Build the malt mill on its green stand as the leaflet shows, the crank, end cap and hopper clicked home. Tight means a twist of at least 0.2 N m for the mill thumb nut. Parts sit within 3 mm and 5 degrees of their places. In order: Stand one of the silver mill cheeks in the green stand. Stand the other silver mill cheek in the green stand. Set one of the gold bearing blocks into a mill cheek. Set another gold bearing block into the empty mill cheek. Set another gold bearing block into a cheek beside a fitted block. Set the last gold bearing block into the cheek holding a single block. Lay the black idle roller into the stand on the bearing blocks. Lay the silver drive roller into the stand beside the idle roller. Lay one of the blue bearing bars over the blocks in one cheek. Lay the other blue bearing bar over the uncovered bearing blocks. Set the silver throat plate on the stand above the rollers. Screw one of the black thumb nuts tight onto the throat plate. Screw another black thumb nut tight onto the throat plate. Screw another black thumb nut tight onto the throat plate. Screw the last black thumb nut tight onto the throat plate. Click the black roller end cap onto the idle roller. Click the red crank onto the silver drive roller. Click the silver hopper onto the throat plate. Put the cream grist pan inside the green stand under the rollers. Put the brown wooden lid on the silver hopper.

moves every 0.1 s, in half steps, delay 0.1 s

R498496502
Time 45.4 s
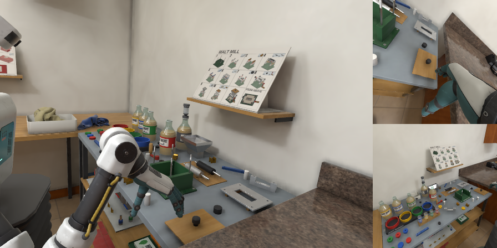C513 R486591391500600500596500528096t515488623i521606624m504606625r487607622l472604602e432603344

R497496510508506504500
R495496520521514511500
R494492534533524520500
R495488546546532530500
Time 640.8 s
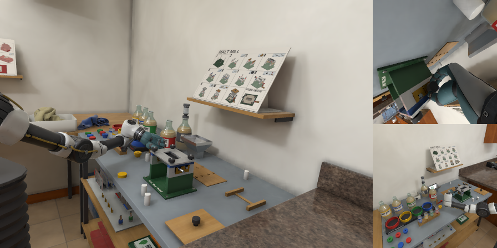C513 R479590503557503418570550550021t516528624i525564626m506564625r490543556l478541551e399579463

R496494500
hold
R496494500
hold
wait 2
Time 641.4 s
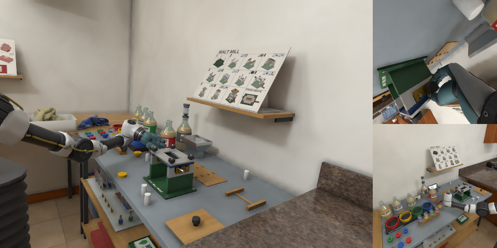C513 R479590503557503418570550550021t516528624i525564626m507564625r490543556l478541551e399578463

R494496502
hold
R494496502
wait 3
Rt501520494m499492497
hold
hold
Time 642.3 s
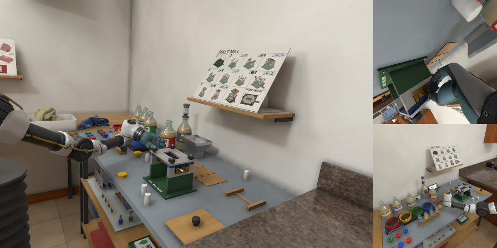C513 R479590503557503418570550550021t515528624i525564626m506564625r490543556l478541551e398578464

R496494500t501510498i499493499m500496499
R496494500500498500500t501500500i501500500m501500500
Rt501498500i500502500m501502500
R494496502500500500500t500496500i500504500m500504500
R485496517t499492499i500510499m500508499r500499502l500499501
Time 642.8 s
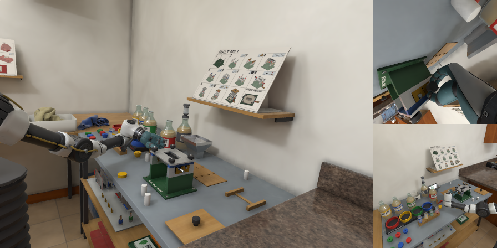C513 R479590503557503418570550551026t516526624i526566626m507566626r490543556l478541551e398578464

R474492529t499493500i499510499m500508500r501497503l501497503
R465484528500500498500t500497500i499505499m500505500r500498506l501498505
R461472516r500499504
R454460495504502500500t500501500i499498500r500500503
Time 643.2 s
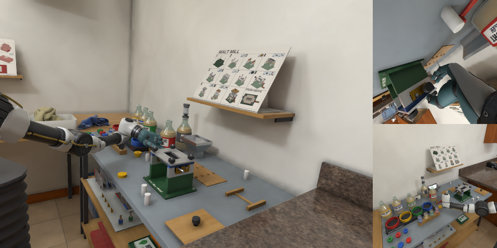C513 R473587509557502418570550550040t515519624i525574625m506574625r490540561l479539555e396574467

R449454477510502503500r500500502l500501503
R456472468527502517500r500500502l500500504
R473496473544504528500r500500502
R490518493556502535500r500500502
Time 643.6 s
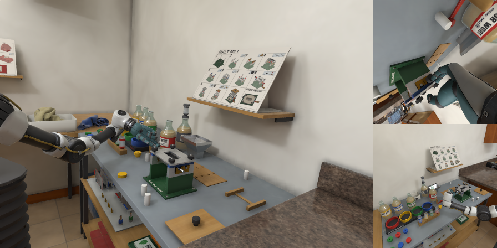C513 R466583505556517419567548556039t515520624i524573625m506574625r490540563l479539559e391580465

R501530514562500539500r500500502
R502530536566498538500r500500502
R499526550564498541500
R491518563564496541500
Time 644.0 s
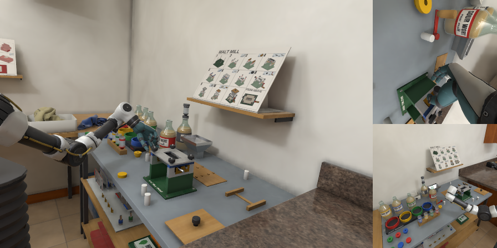C513 R465592511544566439555535576039t515520624i524573625m506574625r490540566l479539560e394582462

R488508571562494543500
R482498577560492543500
R480492581559492545500
R487492589555492545500
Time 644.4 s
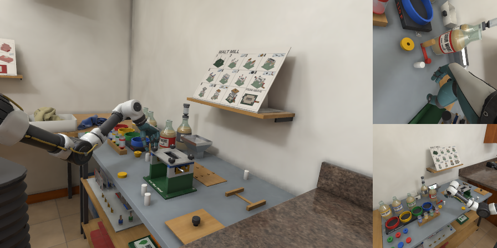C513 R462594527522594473544515589039t515520624i524573625m506574625r490540566l479539560e400579462

R501498594550494541500
R520516579536496530500
R537532558521500517500
R540536532510502507500
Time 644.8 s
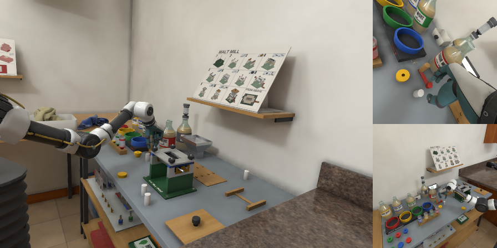C513 R464597544501600498539501592039t515520624i524573625m506574625r490540566l479539560e408571463

R531530514
R516518503
hold
hold
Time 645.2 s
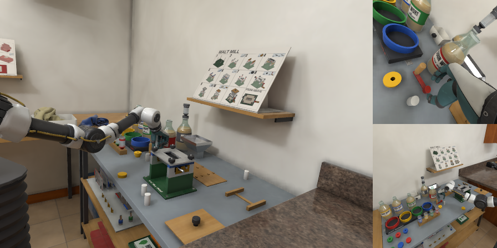C513 R469602546500600500540500592039t515520624i524573625m506574625r490540566l479539560e410568463

hold
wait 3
R496496500
hold
hold
